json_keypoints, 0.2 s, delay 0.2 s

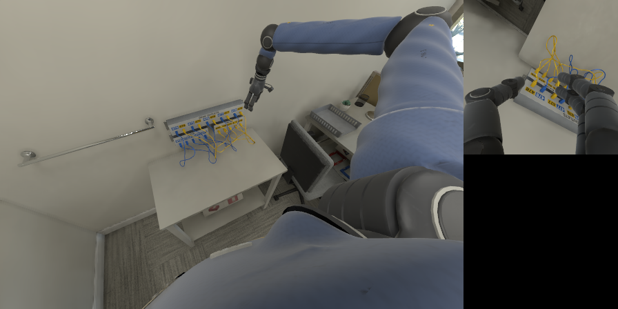R 813 -536 371, 22 0 -98, -49 86 -11, 61, tips 0 -42 176, 15 41 178, -15 41 178. Base. Head -27 51. Camera 125 -44 916, 56 -28 -78, -45 -89 0
{"arm": {"points": [787.1, -536.2, 488.2, 833.0, -570.9, 375.5, 793.4, -501.3, 366.7], "thumb": [0.0, -42.2, 176.3], "index": [15.2, 41.0, 177.9], "middle": [-15.2, 40.6, 177.9]}, "base": [0.0, 0.0, 0.000], "head": [-0.470, 0.889]}

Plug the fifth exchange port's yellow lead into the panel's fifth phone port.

{"arm": {"points": [742.4, -551.3, 560.5, 787.0, -586.0, 447.3, 747.5, -516.4, 439.0], "thumb": [0.0, -42.1, 176.2], "index": [15.2, 41.0, 178.0], "middle": [-15.2, 40.2, 177.9]}, "base": [0.0, 0.1, 0.000]}
